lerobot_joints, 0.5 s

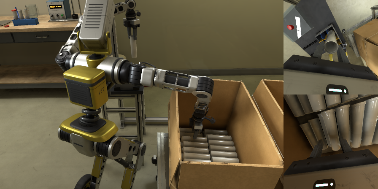R joints 66 78 -119 91 90 -32 79, 309 -447 535, 8 11 -99, -92 -38 -12, 52. L joints 118 11 -95 58 114 -105 29, 506 64 1025, 0 0 -100, -35 -94 0, 41. Torso joints 257. Base. Camera -796 -694 1483, 75 41 -51, 46 -89 -4
{"right_j1.pos": 66.3, "right_j2.pos": 77.7, "right_j3.pos": -118.9, "right_j4.pos": 90.9, "right_j5.pos": 89.8, "right_j6.pos": -32.2, "right_j7.pos": 78.8, "right_grip.pos": 48, "left_j1.pos": 118.5, "left_j2.pos": 11.3, "left_j3.pos": -94.8, "left_j4.pos": 58.3, "left_j5.pos": 113.7, "left_j6.pos": -104.9, "left_j7.pos": 28.6, "left_grip.pos": 38, "t1.pos": 256.9, "forward.pos": 0.0, "left.pos": 0.0, "turn_left.pos": 0.0}

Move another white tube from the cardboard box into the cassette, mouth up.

{"right_j1.pos": 62.1, "right_j2.pos": 72.6, "right_j3.pos": -118.6, "right_j4.pos": 84.6, "right_j5.pos": 94.0, "right_j6.pos": -28.4, "right_j7.pos": 75.8, "right_grip.pos": 48, "left_j1.pos": 115.1, "left_j2.pos": 13.5, "left_j3.pos": -95.7, "left_j4.pos": 65.4, "left_j5.pos": 110.7, "left_j6.pos": -100.1, "left_j7.pos": 32.0, "left_grip.pos": 26, "t1.pos": 256.9, "forward.pos": 0.0, "left.pos": 0.0, "turn_left.pos": 0.0}
